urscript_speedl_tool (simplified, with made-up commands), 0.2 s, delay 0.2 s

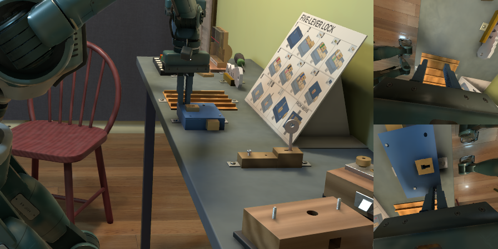R 14 394 1522, 0 100 0, -98 0 -22, 7. L 6 290 1779, 0 100 1, 99 0 16, 41. Base. Camera 438, 2 29 96, 100 -5 0

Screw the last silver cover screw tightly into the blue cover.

right: speedl(in_tool([0.000, 0.000, 0.000, 0.00, 0.01, 0.03]), a=5)
right: rq_move(215)
left: speedl(in_tool([0.000, 0.000, 0.000, 0.00, 0.00, 0.00]), a=5)
left: rq_move(161)
set_base([0.000, 0.000, 0.00])
